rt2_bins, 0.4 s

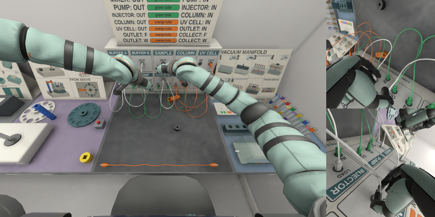R 659 -1 1073, 94 -4 -34, 0 99 -13, 2, tips 15 28 90, 15 49 92, 5 36 62. L 553 102 1032, 70 30 -64, -1 91 42, 14, tips 14 -21 90, 14 -58 91, 5 -37 62. Base. Head 0 46. Camera 124 0 1391, 62 0 -78, 0 -100 0

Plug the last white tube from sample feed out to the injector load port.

0 130 128 131 130 128 128 253 128 128 129 127 131 130 128 128 128 128 128 128 128 128 128 212 128 128 128 128 128 128 128 128 128 128 128 128 128 128
